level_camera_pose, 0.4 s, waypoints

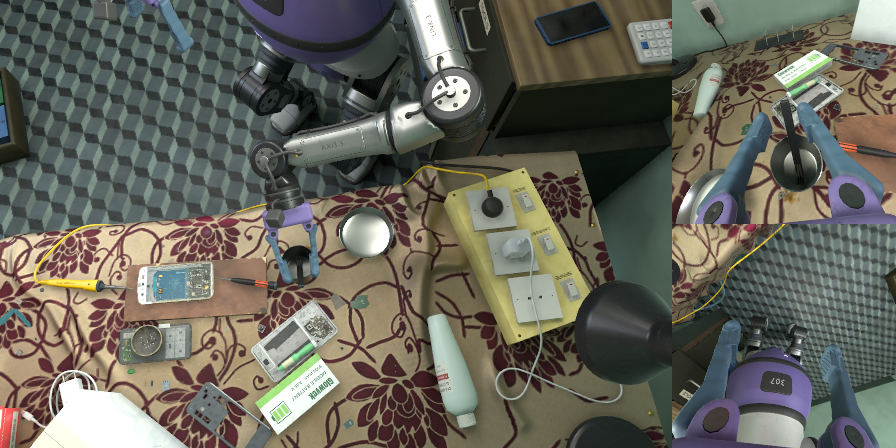R -294 696 606, 0 100 0, -78 0 62, 100. L -66 923 246, 21 47 -86, -97 0 -24, 34. Camera 1029, 0 94 34, 100 0 0
R427674401500600500422500562100 L483731312521547414403500476034

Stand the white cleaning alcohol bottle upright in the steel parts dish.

R427674402 L482725318521547414403500476066
